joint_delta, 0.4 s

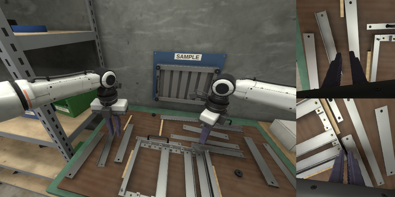R joints 95 69 -94 109 92 -90 10, 423 -349 95, 0 1 -100, 49 -87 -1, 8. L joints 100 3 -105 57 107 -84 31, 555 13 107, -1 0 -100, -35 -94 0, 19. Torso joints 400. Base. Camera 157 -25 512, 82 -24 -52, -28 -96 0

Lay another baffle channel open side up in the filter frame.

R499503500501499503498501 L499495500493500498498500 B500500552
